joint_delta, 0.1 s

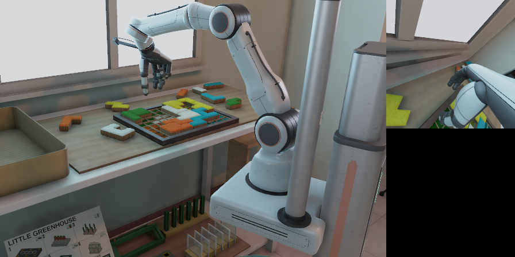R joints 9 29 76 -61 80 62, 704 -228 105, -2 0 -100, 16 -99 0, 81, tips 21 15 176, 34 117 178, 9 117 178, -14 58 93, -30 55 84. Torso joints 360. Base. Camera -276 1069 570, 47 -80 -37, -85 -52 4

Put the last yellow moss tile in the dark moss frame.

R472525464521463468501t500501500i500500500m500500500r500499501l500501501 B500500500
